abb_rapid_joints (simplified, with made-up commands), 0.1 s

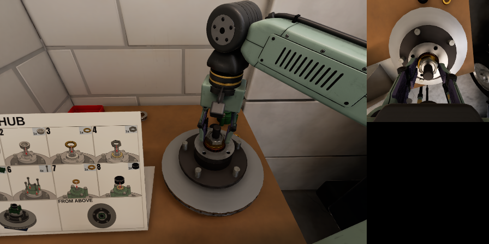R joints 79 114 -59 119 126 -102 66, 562 -57 183, 1 0 -100, -26 -97 0, 50. Torso joints 600. Base. Camera 241 6 489, 76 5 -65, 7 -100 0
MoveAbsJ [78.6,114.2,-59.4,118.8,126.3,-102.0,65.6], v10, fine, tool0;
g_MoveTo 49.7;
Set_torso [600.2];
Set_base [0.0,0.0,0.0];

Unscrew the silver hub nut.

MoveAbsJ [77.9,113.1,-58.9,118.8,125.7,-103.0,67.0], v50, fine, tool0;
g_MoveTo 28.3;
Set_base [-0.1,0.0,0.0];
